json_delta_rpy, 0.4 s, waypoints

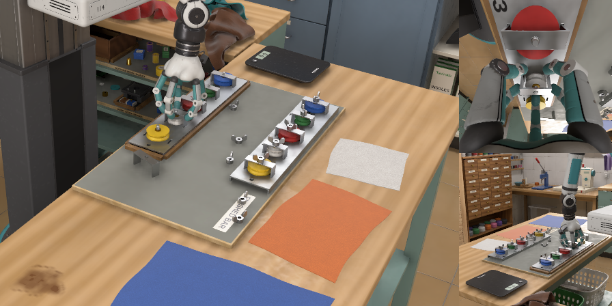R 409 -32 56, 3 -20 -98, 69 -71 17, 54, tips 0 -35 147, 33 -11 146, 21 29 147, -20 28 146, -34 -11 147. Camera 1429 -1388 997, -45 72 -53, 82 57 7

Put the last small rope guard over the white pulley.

{"arm": {"position": {"x": -0.5, "y": 0.4, "z": 10.7}, "grip": 0.25, "thumb": {"thumb_x": 0.0, "thumb_y": -0.2, "thumb_z": 0.1}, "index": {"index_x": 0.3, "index_y": 0.0, "index_z": 0.1}, "middle": {"middle_x": -15.0, "middle_y": -16.0, "middle_z": -9.0}, "ring": {"ring_x": -0.1, "ring_y": 0.3, "ring_z": 0.1}, "little": {"little_x": 17.1, "little_y": 10.8, "little_z": -7.5}}}
